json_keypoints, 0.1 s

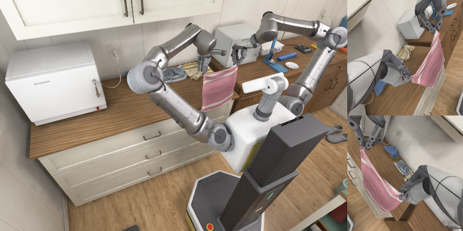R 423 -130 779, 0 0 -100, 93 38 0, 0, tips 16 38 135, 25 53 135, 7 56 136, -11 51 131. L 422 82 779, 0 0 -100, -85 53 0, 0, tips 18 -45 134, 27 -57 137, 7 -57 133, -11 -57 130. Base. Camera -358 633 1375, 63 -31 -71, -42 -91 3
{"right": {"points": [423.4, -129.9, 899.0, 413.9, -133.5, 779.0, 432.8, -125.8, 779.0], "thumb": [16.3, 37.7, 135.2], "index": [25.3, 53.2, 135.4], "middle": [6.6, 55.5, 135.7], "ring": [-11.4, 51.2, 131.1]}, "left": {"points": [421.9, 82.2, 899.2, 413.6, 87.8, 779.2, 430.5, 77.1, 779.2], "thumb": [17.6, -45.1, 134.5], "index": [26.8, -57.3, 136.7], "middle": [6.7, -57.0, 133.4], "ring": [-11.1, -57.1, 130.2]}, "base": [0.0, 0.0, 0.000]}

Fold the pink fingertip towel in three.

{"right": {"points": [425.6, -130.2, 878.3, 416.3, -133.4, 758.3, 434.9, -125.9, 758.3], "thumb": [18.3, 55.7, 129.3], "index": [22.8, 43.9, 131.2], "middle": [6.2, 50.6, 133.3], "ring": [-11.4, 51.1, 131.2]}, "left": {"points": [424.2, 82.2, 876.5, 415.8, 87.8, 756.5, 432.7, 77.1, 756.5], "thumb": [19.0, -58.6, 129.4], "index": [22.8, -43.4, 131.4], "middle": [6.6, -57.3, 133.8], "ring": [-11.1, -57.2, 130.2]}, "base": [0.0, 0.1, 0.000]}
